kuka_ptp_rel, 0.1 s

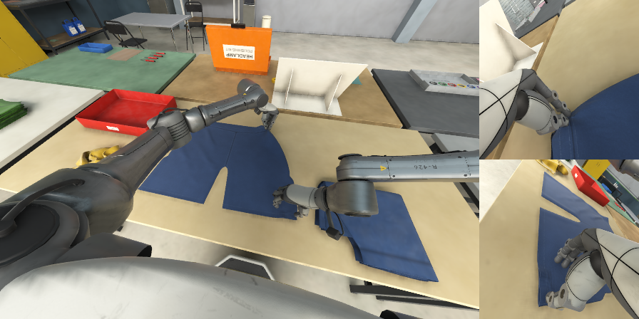R joints 74 64 -96 135 -135 34 -142, 371 -102 34, 1 2 -100, 38 92 2, 53, tips 13 16 134, 25 86 135, 6 86 135, -11 86 132. L joints 64 25 -55 68 70 -56 -9, 780 16 50, 0 0 -100, -55 83 0, 0, tips 17 -43 135, 27 -54 136, 2 -54 136, -11 -49 130. Torso joints 715. Base. Head 13 52. Camera 130 15 586, 60 14 -79, 22 -98 0

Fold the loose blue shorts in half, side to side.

R: PTP_REL {A1 -1.07, A2 -0.06, A3 0.93, A4 0.37, A5 -1.48, A6 1.04, A7 1.07}
R: GRIP(53.1)
